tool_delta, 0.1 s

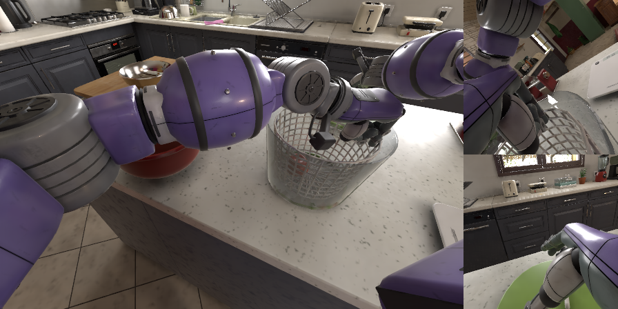R 414 300 670, -22 74 64, 87 -15 47, 96, tips 15 -12 123, 21 106 124, 4 106 125, -13 107 122. L 267 238 294, 44 87 20, -89 46 -4, 0, tips 21 -44 80, 17 -50 125, 6 -44 74, -10 -40 66. Camera 390, 0 68 73, 100 0 0

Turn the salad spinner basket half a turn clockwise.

R500500500t500500500 L519511492502506510500t500500501i499498501m500500500r500500500
